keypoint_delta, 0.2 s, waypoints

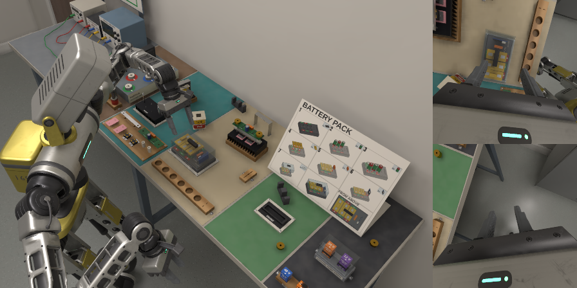R -101 1032 523, 42 90 -9, -21 0 -98, 40. L -118 1020 1090, 27 92 -29, -74 0 -68, 70. Base. Camera 1186, 0 71 70, 100 -1 0

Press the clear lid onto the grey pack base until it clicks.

L473454498499500500499501500
